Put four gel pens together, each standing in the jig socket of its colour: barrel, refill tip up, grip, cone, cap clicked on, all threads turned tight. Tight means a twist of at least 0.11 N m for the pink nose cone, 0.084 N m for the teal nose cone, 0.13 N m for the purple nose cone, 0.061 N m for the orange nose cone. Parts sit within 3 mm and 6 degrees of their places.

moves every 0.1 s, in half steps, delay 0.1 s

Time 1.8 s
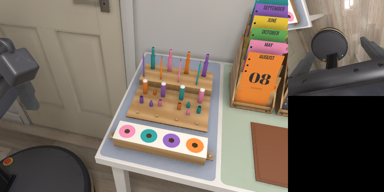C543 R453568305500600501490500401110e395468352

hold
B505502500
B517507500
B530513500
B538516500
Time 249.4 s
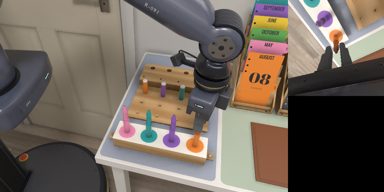C543 R531607343499600501549499587020e463500358

R498498500500514500490
R498498500500532500500
R498498500500562500500
R498498498500590500500
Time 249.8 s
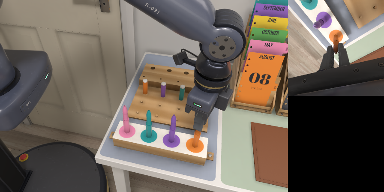C543 R531607343499600501555500583013e464500358

R498498498500602500500
R498500500498604500497
R498500500498606500500
R498500500500604500500
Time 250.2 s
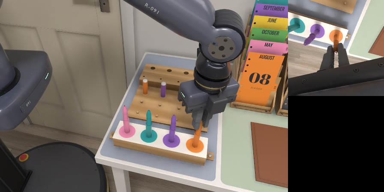C543 R531607343499600501598500521012e464500359

R498500498500606500500
R498500498500606500500
R498498500500608500500
R498498500500606500500
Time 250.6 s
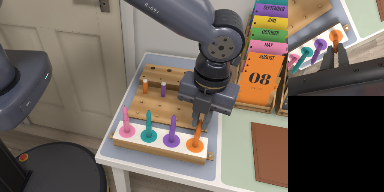C543 R531607343500600501583501444012e463500358

R498500500498608500500
R498500500498606500500
R498500500500604500500
R498500498500604500500
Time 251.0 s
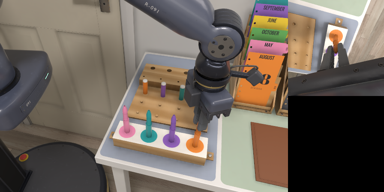C543 R531607343499600500517500401012e463500359

R498500498500608500500
R498500498500604500500
R498500500500608500500
R498500500500606500500
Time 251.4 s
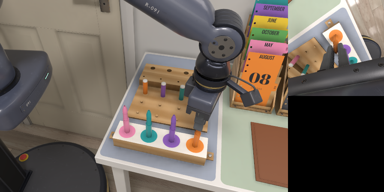C543 R531607343499600501442500419012e464500359

R498500500498606500500
R498500498498606500500
R498500498500606500500
R498500498500606500500
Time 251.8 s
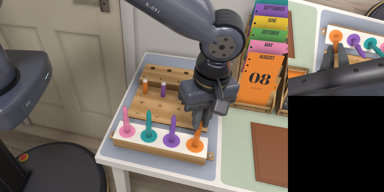C543 R531607343499600500401499486012e464501359

R498500500500606500500
R498500500500604500500
R498500500498606500500
R498500500498606500500
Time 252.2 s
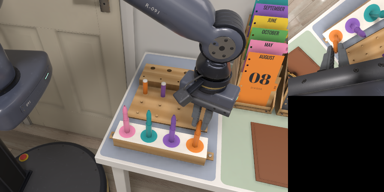C543 R531608343499600501421499561012e464501358

R498500500500606500500
R498500498500598500500
R498500498500562500500
R498500500500522500500
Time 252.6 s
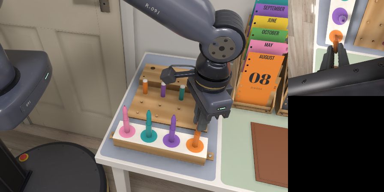C543 R531608343499600501487499599012e464501358

hold
hold
R498500500500482500507
R498500500500460500500
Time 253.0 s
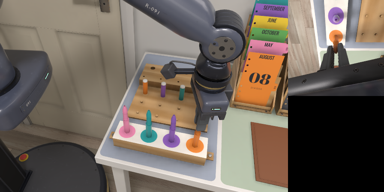C543 R531608343499600501497499600012e464501358

R498498498500430500500
R498496498500402498500
R498498500502392498500
R498498500502392500500
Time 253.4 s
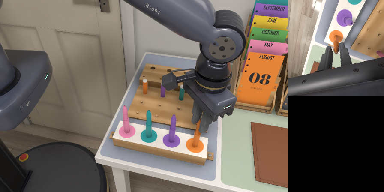C543 R531608343499600501449499586019e464501359

R498498500500392500500
R498498500500392500500
R498498500500390500500
R498498498502390500500
